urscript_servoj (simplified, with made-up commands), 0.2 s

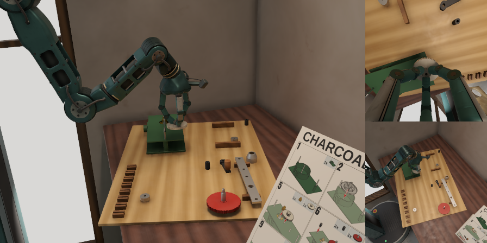R joints 6 14 116 22 -95 152, 480 -5 127, 0 -1 -100, -86 -51 0, 12, tips 0 -13 152, 12 7 152, -14 8 152. Torso joints 757. Base. Camera 241 -1107 562, 21 91 -37, 97 -25 -5
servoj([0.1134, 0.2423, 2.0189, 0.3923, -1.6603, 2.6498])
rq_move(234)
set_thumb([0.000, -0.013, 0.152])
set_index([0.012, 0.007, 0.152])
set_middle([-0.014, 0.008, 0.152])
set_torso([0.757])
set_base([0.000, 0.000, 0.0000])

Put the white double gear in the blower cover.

servoj([-0.0191, 0.2467, 2.0437, 0.4104, -1.6976, 2.6588])
rq_move(254)
set_thumb([0.000, -0.002, 0.146])
set_index([-0.004, -0.001, 0.143])
set_middle([0.002, -0.001, 0.142])
